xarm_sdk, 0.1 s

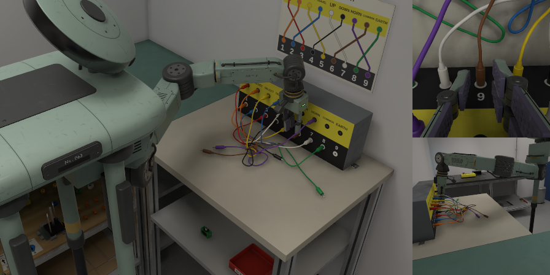R 861 -69 94, 21 -1 -98, 4 100 0, 25. Base. Camera -312 -833 997, 57 58 -58, 73 -68 3
arm.set_servo_cartesian([861.2, -69.1, 94.2, 179.9, 12.0, 177.5])
arm.set_gripper_position(178)
base.move(0.0, 0.0, 0.0)

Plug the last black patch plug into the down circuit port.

arm.set_servo_cartesian([856.4, -69.9, 142.3, 179.9, 9.5, 158.2])
arm.set_gripper_position(190)
